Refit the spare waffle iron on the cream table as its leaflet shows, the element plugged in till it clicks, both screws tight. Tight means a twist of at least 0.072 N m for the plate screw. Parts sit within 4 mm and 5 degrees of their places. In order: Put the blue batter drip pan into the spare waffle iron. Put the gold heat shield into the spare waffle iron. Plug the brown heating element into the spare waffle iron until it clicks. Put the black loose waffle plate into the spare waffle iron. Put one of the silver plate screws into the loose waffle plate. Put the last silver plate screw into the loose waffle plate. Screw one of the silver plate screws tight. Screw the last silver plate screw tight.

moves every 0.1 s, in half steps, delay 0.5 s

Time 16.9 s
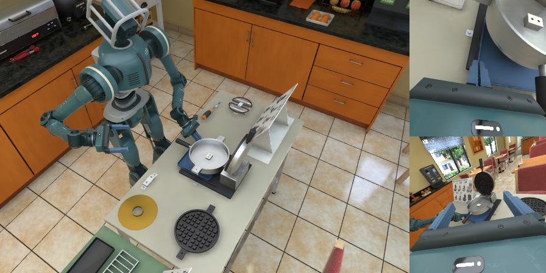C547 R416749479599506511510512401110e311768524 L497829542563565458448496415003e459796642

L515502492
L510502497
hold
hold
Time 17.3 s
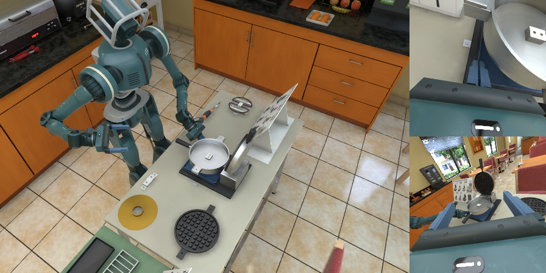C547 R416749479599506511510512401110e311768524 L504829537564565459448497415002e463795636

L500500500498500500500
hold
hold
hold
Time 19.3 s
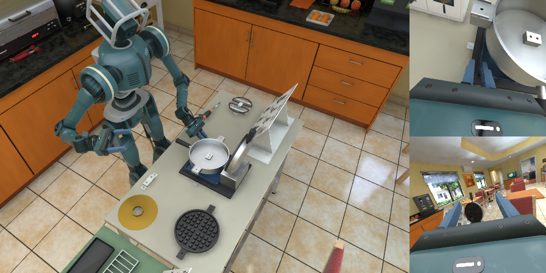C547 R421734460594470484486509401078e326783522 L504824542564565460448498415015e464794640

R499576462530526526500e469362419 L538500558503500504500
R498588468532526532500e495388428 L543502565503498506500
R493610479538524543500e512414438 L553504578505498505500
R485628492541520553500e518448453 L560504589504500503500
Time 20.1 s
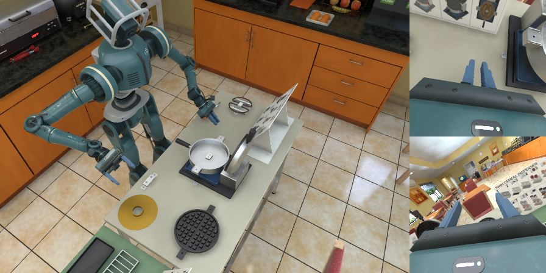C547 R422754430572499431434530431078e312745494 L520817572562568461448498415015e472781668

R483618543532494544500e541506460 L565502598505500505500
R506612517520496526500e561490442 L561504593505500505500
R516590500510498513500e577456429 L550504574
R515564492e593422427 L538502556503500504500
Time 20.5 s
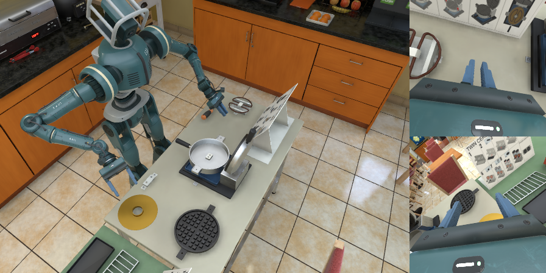C547 R417781432554549432418517446078e316738486 L533818592559572463448499414015e476766682

R513552490e612412431 L530500546
R513550492e614438447 L528500545502500502500
R518550496502500502500e628454459 L526502541
R512536498e607462474 L520500530502498502500
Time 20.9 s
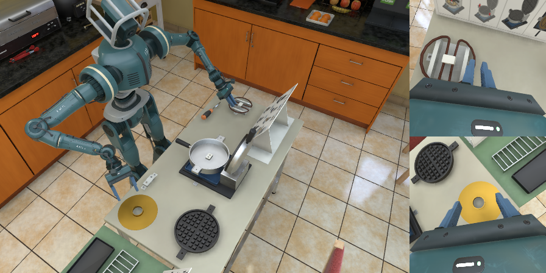C547 R413808441535578449417501445078e325736477 L547819613556576466448500414015e478751691

Re555480491
R500500498
hold
L500500500
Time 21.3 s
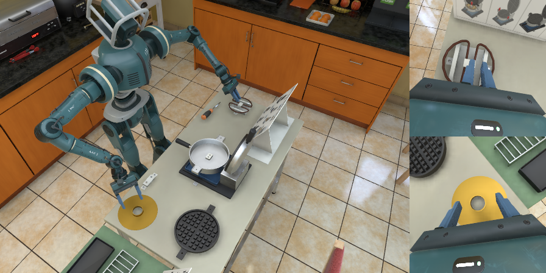C547 R417820438533579449417500445078e348721463 L555820624554577467448500415015e479745693

hold
R495494493498500500500
R487486479494502499500e473504506
R480480468492506499500e455506508
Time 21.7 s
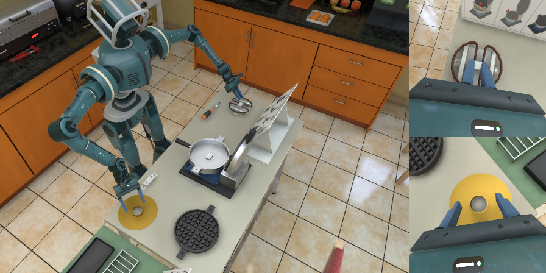C547 R418824437533580450417500445078e362716460 L557820628554578468449500414015e479744693

R473476463490506501500e441514514
R469474462488508502500e436516517
R465480466490508503500e428530524
R466484472492508503500e423546530
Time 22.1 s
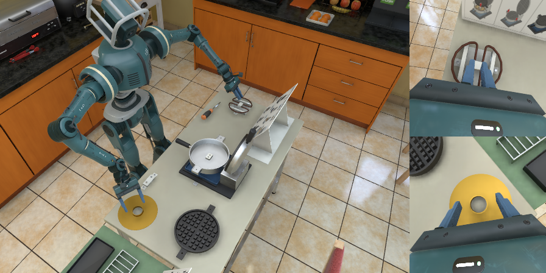C547 R418824437533580449417499445078e362716460 L557820628554578468449500414015e479744693

R472496486496508503500e426560536
R484504498e440568538
R497512510502502502500e453580539
R515518522506498499500e467586539
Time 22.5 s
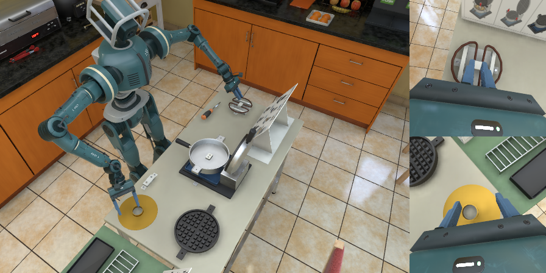C547 R412819429530576442414495449078e349718462 L557820628554578468449500414015e479744693

R528520529508494499500e479584537
R538520531510492497500e492580533
R545516534510490497500e502572530
R542512531507490495500e507558523
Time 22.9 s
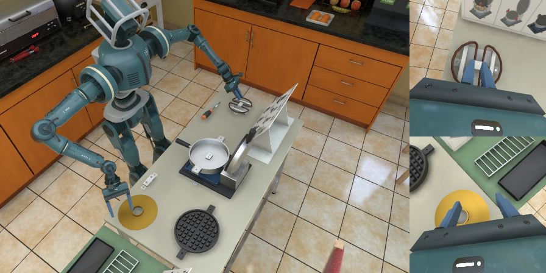C547 R406818426525575438412492454078e334730470 L557820628554578468449500414015e479744693

R535508524505492495500e508542517
R522504515504494497500e507524509
R511500507
hold
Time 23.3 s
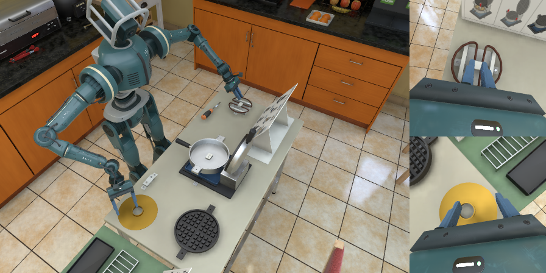C547 R411822432528578444413496450078e329748478 L557820628554578468449500414015e479744693

hold
R498522500 L500500500500500500537
R498542498
R500546498
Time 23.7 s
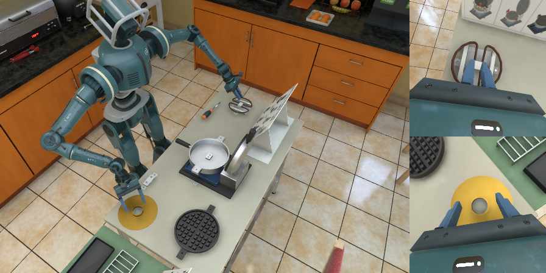C547 R419824437533580450417500445078e331758481 L557820628554578468449500414015e479744693

R500540500
R498534500498500500500
R500526500
R500514500
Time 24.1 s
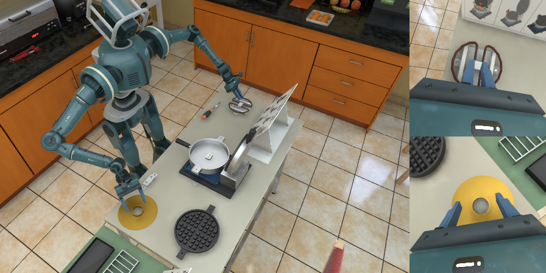C547 R419826437533580450417500445078e331759482 L557820628554578468449500414018e479744693

hold
hold
hold
R500500500500500500460
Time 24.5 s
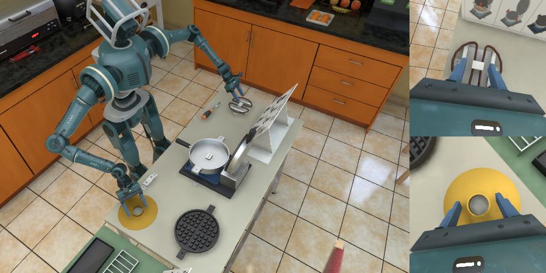C547 R419835437533580450417500445078e333765485 L557820628554578468449500414053e479744693

R500500500500500500460
R500500500500500500460
R500500500500500500460
R500500500500500500460
R500500500500500500490
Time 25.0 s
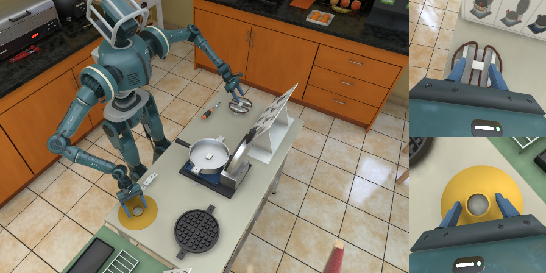C547 R419837437533580449417500445078e334766485 L557820628554578468449500414052e479744693

R506486497500498500490
R515464494500496500490e500484486
R525438491500494500500e503472477
R531422490500492500500e508460467
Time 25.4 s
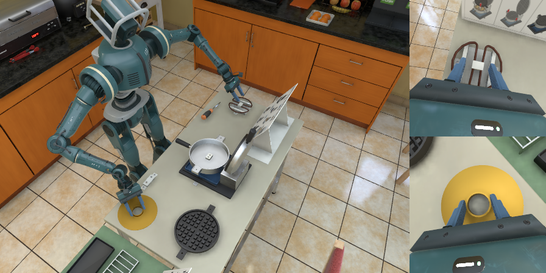C547 R419837437533580449417500445055e334766485 L557820628554578468449500414052e479744693

R537410487500490500500e511454462
R541404487500490500500e515456464
R550404497502488500500e520468469
R562414514502486500500
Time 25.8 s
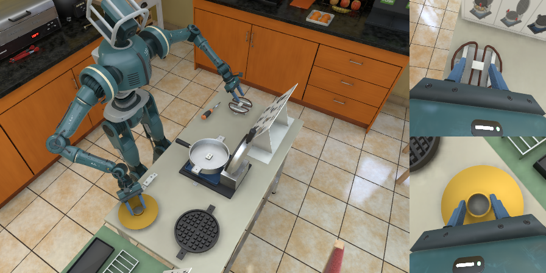C547 R421832436534580450418500443054e334765484 L557820628554578468449500414052e479744693

R571438537500484500500
R577466562498484498500
R579488576500484498500
R579496580500484498500e566560511
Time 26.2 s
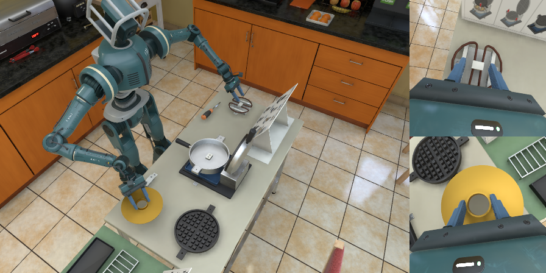C547 R430812434538580453422500437054e336755476 L557820628554578468449500414052e479744693

R579498582500484498500e571558515
R577500583500484500500e575550516
R577500583500482500500e577544518
R577498583502482498500e580538522
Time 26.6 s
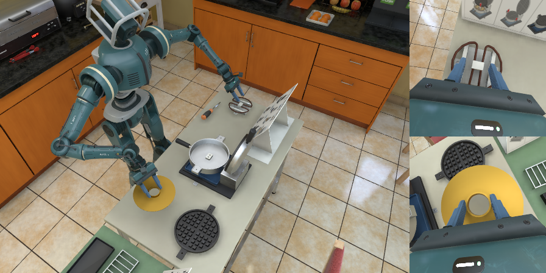C547 R446801444543580458430500428054e345758473 L557820628554578468449500414052e479744693

R577500583502484498500
R577500583500484500500
R577498583500484500500
R575498583500484500500
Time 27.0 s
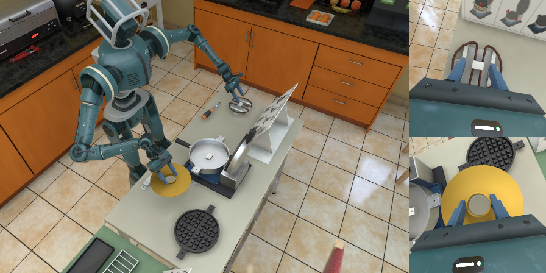C547 R463800462548580464440500420054e361770476 L557820628554578468449501414052e479744693

R575500583500484498500e578514538
R575498583500484498500e578510542
R573498579500484500500e574504541
R566500570500486500500
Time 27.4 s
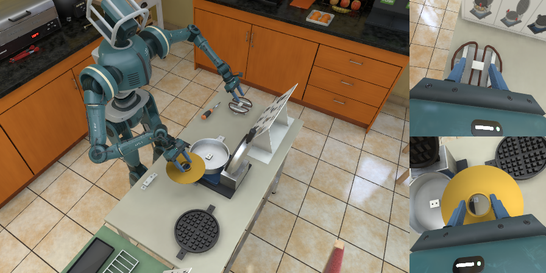C547 R480801480552580470450500413054e379778481 L557820628554578468449500414052e479744693

R549510552502490498500
R528524527502494498500
R511526509
R502514502
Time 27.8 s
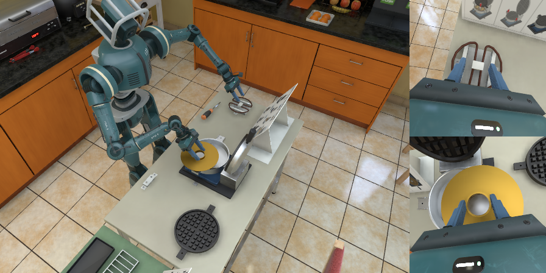C547 R497801499556580477461500408054e396780489 L557820628554578468449500414052e479744693

hold
hold
R500510500
R504520499
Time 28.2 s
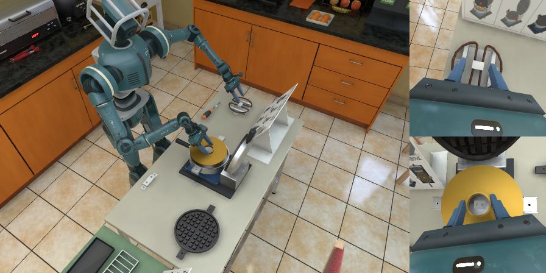C547 R506804508557580481467501406054e406780495 L557820628554578468449500414052e479744693

R504528499
R502532500
R500534500
R500534500
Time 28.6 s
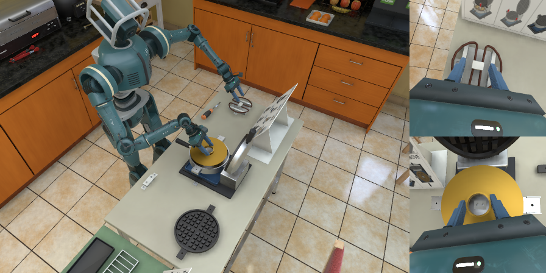C547 R507805508557580481467501406054e406781495 L557820628554578468449500414052e479744693

R498530500
R498524500
R500512500
R500502500
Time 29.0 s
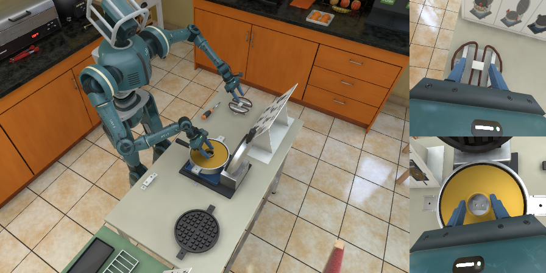C547 R507812508557580481467501406054e405782496 L557820628554578468449500414052e479744693

R500500500500500500500
hold
R500500500500500500516 L500504498
L505520491500502500500
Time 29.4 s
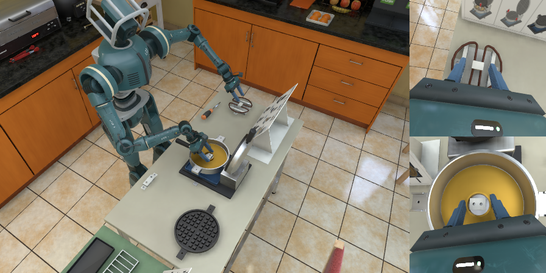C547 R507818508557580481467501406055e404783497 L557820628554578468449500414052e479744693

R500496500 L508536485
R498476500 L508542487498502502500
R496452501e507494495 L505538493
R494430501e513488494 L502532498
R492420499500502502500 L500526498
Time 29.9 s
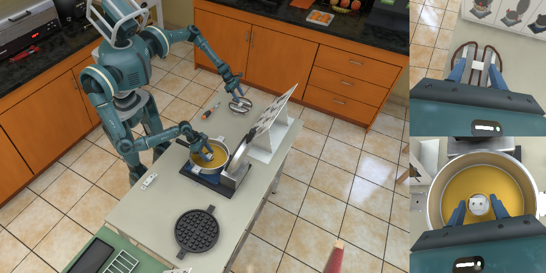C547 R507818508557580480467500406060e404783497 L557821628554578468449500414052e479744693

R479424477498506500500 L500514500
R465436448500510500500
R453464419500514500500
R445492402498518498500e440498461 L500500500
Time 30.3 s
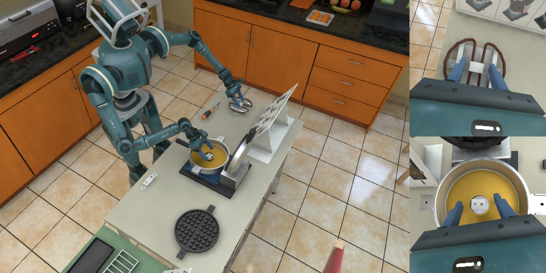C547 R506811508557580480467500406070e405783496 L559829625553578467448499415052e480751689

R442508395498520498500e433500466
R442508395500522498500e433494468
R442506395500522498500e436488470
R442508397498520498500e436486472
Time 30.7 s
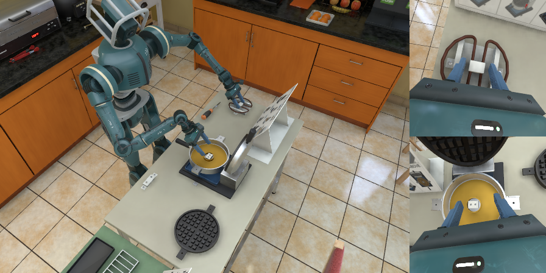C547 R501795500556580477462500407070e404779491 L559832625553578467448499415052e480753688

R442508399498518498500e440484476
R445506402498518498500e447484479
R452504414498518500500
R458504427498516500500
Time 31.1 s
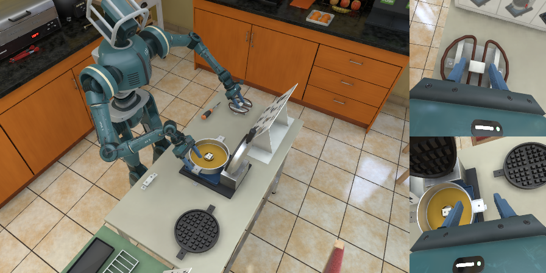C547 R488796478553578468448500415070e391778483 L559832625553578467448499415052e480753688

R466504440498512498500
R474502455500508498500
R487502476500504500500
R497500492
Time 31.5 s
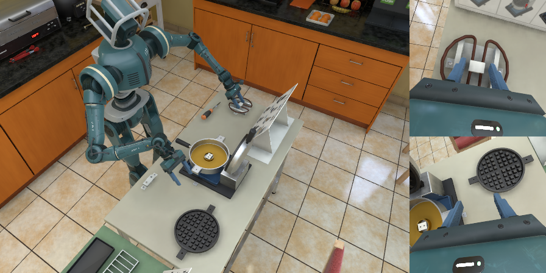C547 R476797456549577460437500423070e377774478 L559832625553578467448499415052e480754688

hold
hold
L500500500500500500460
L500500500500500500460
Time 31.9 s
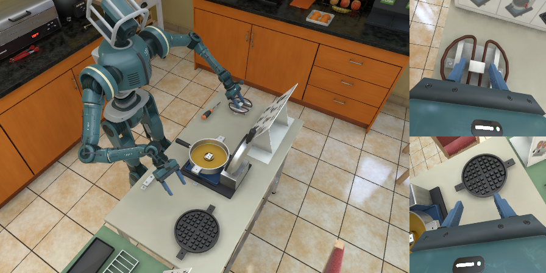C547 R469798444546577455431500428070e370771475 L559832625553578467448499415052e480754688

L500500500500500500460
L500500500500500500460
L500500500500500500465
hold
L500496498
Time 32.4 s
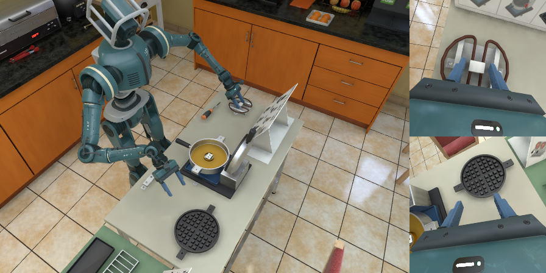C547 R469798444546577455430500428070e370771475 L559832625553578467448499415048e480754688

L495476491
L491454481502500498500
L483444462
L476444443
L472450427
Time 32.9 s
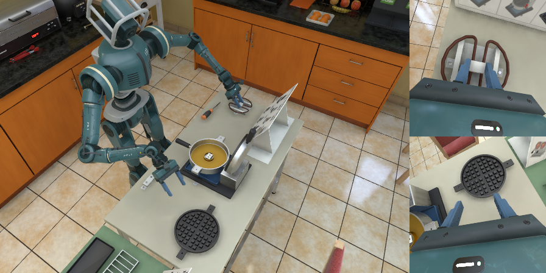C547 R469798444546577455431499428070e370771475 L559832625553578467448499415034e480754688

L467458416
L466460412
L466458412500498500500e513544458
L466460410
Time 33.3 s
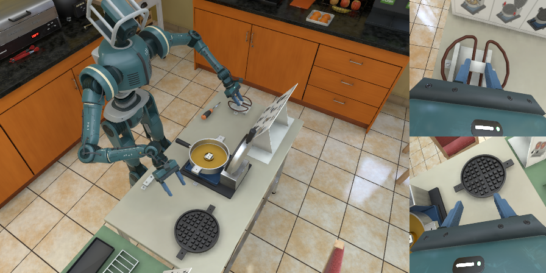C547 R469798444546577455431499428070e370771475 L557824621553578468448500415033e480751689

L466460410
L464462410
L464466410
L462476408
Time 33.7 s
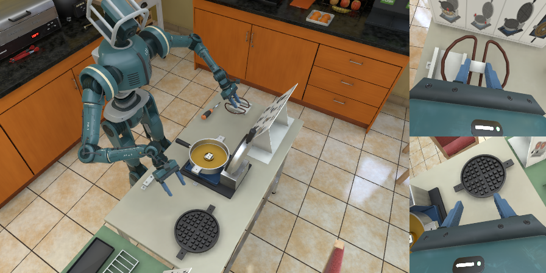C547 R469798444546577455430499428070e370771475 L550814603553578468448501415033e482755685

L459484407
L457492407
L455498407e500534411
L455500407498500500500e496532408
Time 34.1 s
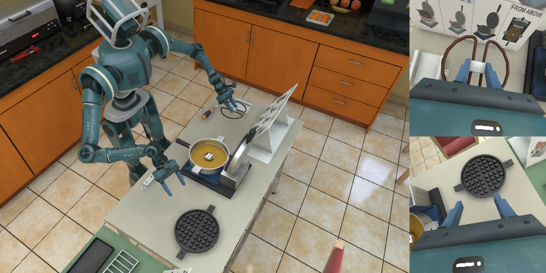C547 R469798444546577455430499428070e370771475 L542805584554578468448501415033e486765672

L455500405
L455502407
L455502407
L455500407
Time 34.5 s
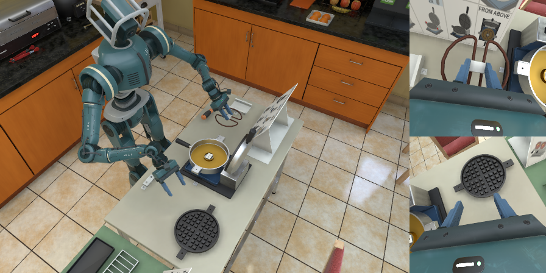C547 R469798444546577455430499428070e370771475 L533801563553578468448501415033e490772654

L455500407
L456500409
L456500411
L461502418e467492422
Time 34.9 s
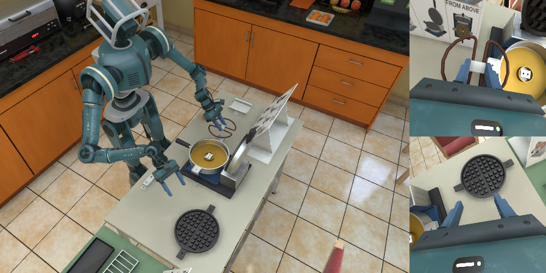C547 R469798444546577455430499428070e370771475 L523801543553578468448500415033e489777634

L467504432
L480516458
L494528483
L501522496
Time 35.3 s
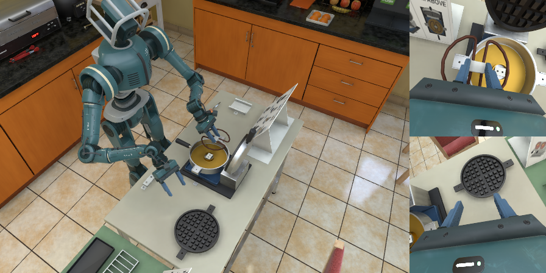C547 R469798444546577455430499428070e370771475 L513802522553578468448500415033e486777614

hold
hold
hold
L496508501
